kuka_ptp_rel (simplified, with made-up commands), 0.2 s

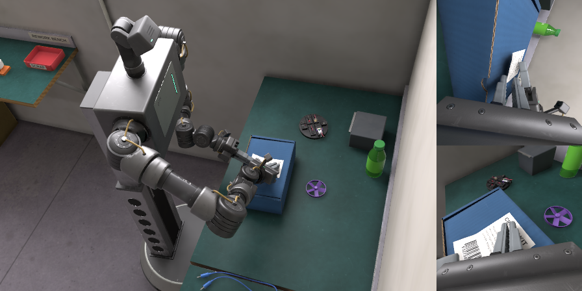R joints 71 21 -125 103 11 -27 -104, 488 35 117, 39 73 -56, 88 -47 0, 4. L joints -8 8 -67 120 66 -32 -109, 383 42 125, 89 -17 -43, 43 -3 90, 12. Torso joints 915. Base. Camera 696 -1057 1664, -23 59 -78, 97 21 -13

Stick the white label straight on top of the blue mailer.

R: GRIP(6.9)
L: PTP_REL {A1 -0.40, A2 0.13, A3 -0.21, A4 0.09, A5 0.07, A6 0.45, A7 0.00}
